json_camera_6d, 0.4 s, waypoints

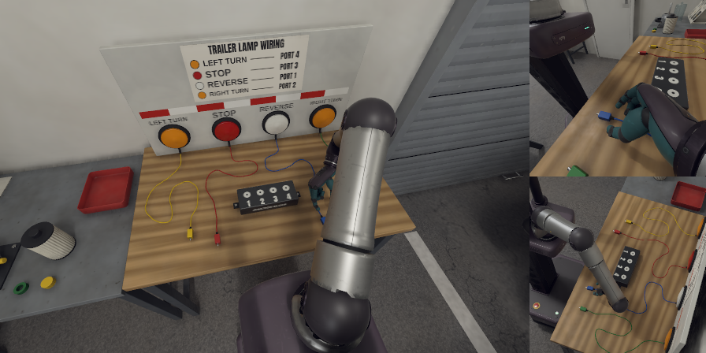R 213 102 816, 21 95 22, -95 25 -19, 25, tips 15 19 125, 15 74 126, 6 44 74, -10 41 66, -21 39 59. Base. Camera 759, 0 -62 -79
{"arm": {"position": [0.213, 0.102, 0.816], "rotation": [0.240, 0.172, -0.955, -0.949, 0.250, -0.193], "gripper": 0.025, "thumb": [0.015, 0.019, 0.125], "index": [0.015, 0.074, 0.126], "middle": [0.006, 0.044, 0.074], "ring": [-0.010, 0.041, 0.066], "little": [-0.021, 0.039, 0.059]}, "base": [0.000, 0.000, 0.000]}

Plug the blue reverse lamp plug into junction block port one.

{"arm": {"position": [0.212, 0.143, 0.820], "rotation": [0.239, 0.172, -0.956, -0.949, 0.250, -0.193], "gripper": 0.014, "thumb": [0.016, 0.026, 0.124], "index": [0.016, 0.068, 0.125], "middle": [0.006, 0.044, 0.074], "ring": [-0.010, 0.041, 0.066], "little": [-0.021, 0.039, 0.058]}, "base": [0.000, 0.000, 0.000]}
